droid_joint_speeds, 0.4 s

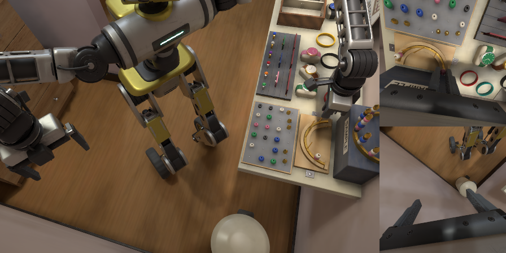R joints 36 116 -8 120 -56 104 -156, 252 -392 272, 0 0 -100, 0 100 0, 110. L joints 114 50 -121 93 -75 77 -104, 476 282 93, 0 0 -100, -63 78 0, 14. Torso joints 354. Base. Camera 627 -238 812, -43 20 -88, 56 82 -9

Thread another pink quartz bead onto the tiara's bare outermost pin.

[0.00, 0.00, 0.00, 0.00, 0.00, 0.00, 0.00, 0.00, -0.02, 0.00, 0.00, -0.01, -0.01, -0.01, 0.00, 0.90, 0.000, 0.000, 0.000, 0.000]
